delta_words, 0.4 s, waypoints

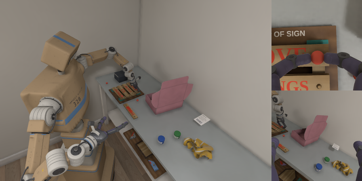R -91 615 545, 55 7 83, 80 -33 -50, 126, tips 0 -74 146, 0 74 147. L 42 976 1284, 33 92 22, 54 0 -84, 17, tips 0 18 130, 0 -15 131. Base. Camera 1030, 2 61 79, 100 -3 0

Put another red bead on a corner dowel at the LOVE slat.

R right 0 L down 11 tipright 1 close 15t500497499i500504498 B500500501
